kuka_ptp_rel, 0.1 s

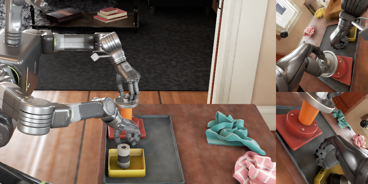R joints 113 54 -118 115 -115 40 -138, 508 -175 29, 0 0 -100, 85 52 0, 33, tips 15 23 124, 24 70 125, 6 72 125, -10 42 57, -22 41 52. L joints 94 19 -68 103 65 -82 39, 499 -45 168, 0 1 -100, -76 65 0, 32, tips 15 -24 124, 23 -71 125, 7 -70 125, -10 -43 56, -22 -41 51. Torso joints 189. Base. Camera 591 -1506 945, -3 89 -46, 100 4 2

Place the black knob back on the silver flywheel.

R: GRIP(18.3)
L: PTP_REL {A1 -0.08, A2 0.00, A3 -0.03, A4 0.03, A5 -0.09, A6 0.03, A7 0.02}
L: GRIP(17.2)
L: SET_thumb({thumb_x -0.2, thumb_y 4.8, thumb_z 2.0})
L: SET_index({index_x 1.1, index_y -2.3, index_z 0.2})
L: SET_middle({middle_x -0.6, middle_y -2.0, middle_z 0.4})
